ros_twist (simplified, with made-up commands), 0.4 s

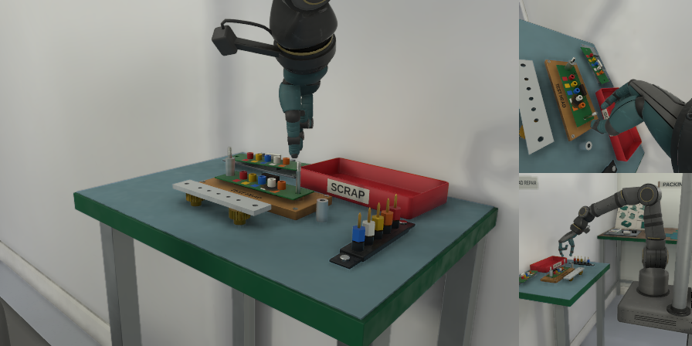R 481 15 87, 0 0 -100, 87 50 0, 15, tips 13 20 105, 13 59 106, 6 36 59. Base. Camera 39 -319 206, 72 64 -27, 67 -74 0

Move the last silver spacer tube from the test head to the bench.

twist: {linear: {x: 0.018, y: 0.203, z: -0.027}, angular: {x: 0.00, y: 0.00, z: 0.00}}
gripper: {position: 0.015}
thumb: {thumb_x: 0.000, thumb_y: 0.000, thumb_z: 0.000}
index: {index_x: 0.000, index_y: 0.000, index_z: 0.000}
middle: {middle_x: 0.000, middle_y: 0.000, middle_z: 0.005}
cmd_vel: {linear: {x: 0.000, y: 0.000}, angular: {z: 0.000}}
